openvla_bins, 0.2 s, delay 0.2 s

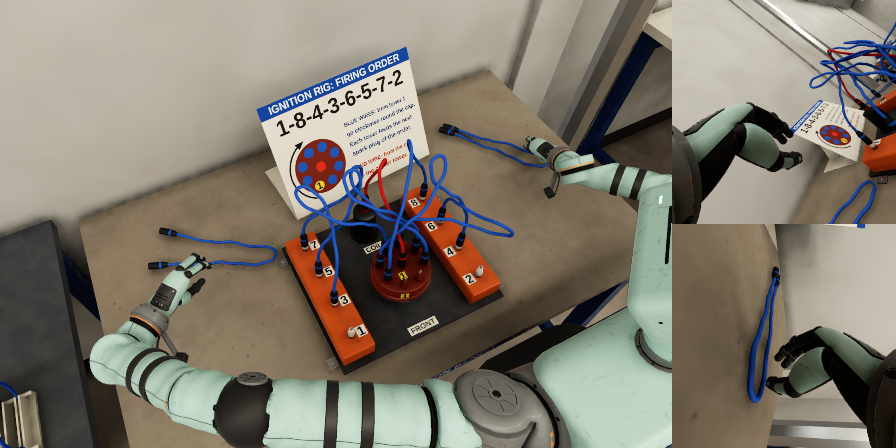R 547 -195 1351, 32 -4 95, -66 -73 19, 23, tips 13 22 104, 20 57 105, 6 57 105. L -250 93 928, 32 -21 93, -27 91 30, 22, tips 13 -22 105, 20 -57 105, 5 -57 105. Base. Camera 1052, -3 -56 -83

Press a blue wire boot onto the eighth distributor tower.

128 136 126 128 128 128 72 128 128 128 128 128 128 128 128 128 128 128 128 128 128 128 70 128 128 128 128 128 128 128 128 128 128 128 128
